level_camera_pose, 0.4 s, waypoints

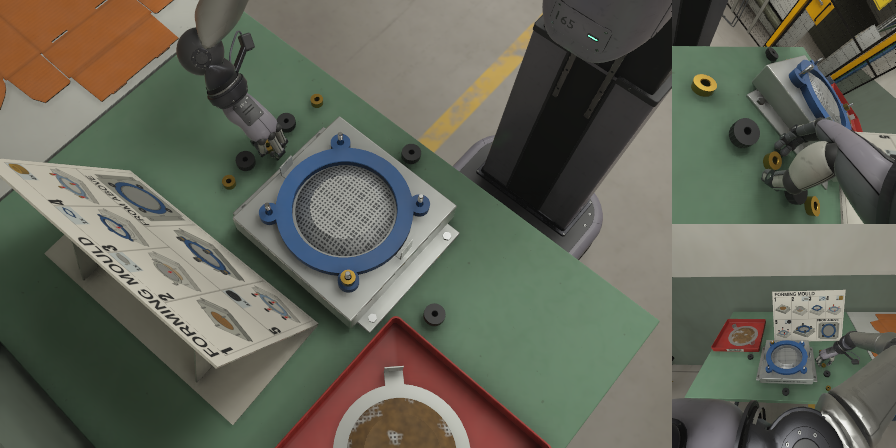R -147 974 568, 0 100 0, 74 0 -67, 29, tips 12 18 105, 20 59 105, 5 60 106, -8 34 56. Base. Camera 991, -3 92 39, 100 3 0
R463743392500600500574500433029t500500500i500500500m500500500r500500500 B500500500

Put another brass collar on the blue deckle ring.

R463745392500600500574500433015t500506500i500494499m500492499
